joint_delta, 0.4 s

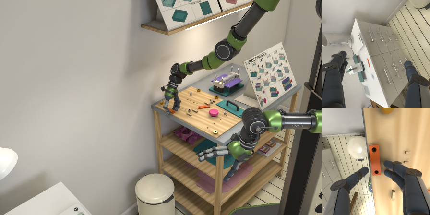R joints 43 25 38 45 -64 78, 488 -506 25, 0 0 -100, -78 -62 0, 34, tips 0 -26 146, 12 25 146, -12 25 146. L joints -5 -26 121 0 -85 0, 416 191 198, 76 -7 -65, -64 6 -76, 126, tips 0 75 145, 12 -74 147, -12 -74 147. Torso joints 838. Base. Camera 657 1027 996, -6 -85 -52, -99 10 -6

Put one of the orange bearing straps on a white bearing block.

R500502494503502496489t500507500i500495500m500496500 L500501500500499500500i500500500m500500500
